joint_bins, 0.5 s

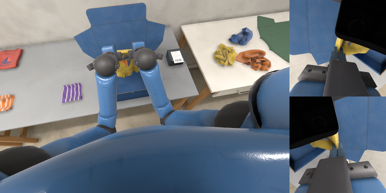R joints -26 14 135 -17 -96 -73, 547 -56 1136, 81 8 -59, 59 -5 81, 7. L joints -27 15 134 -18 -97 -74, 548 53 1136, 81 -7 -59, -59 -2 -81, 6. Torso joints 692. Base. Camera 88 -12 1594, 39 -8 -92, -20 -98 0

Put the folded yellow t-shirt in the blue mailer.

122 122 133 128 101 131 12 123 121 134 130 102 132 11 128 128 128 128
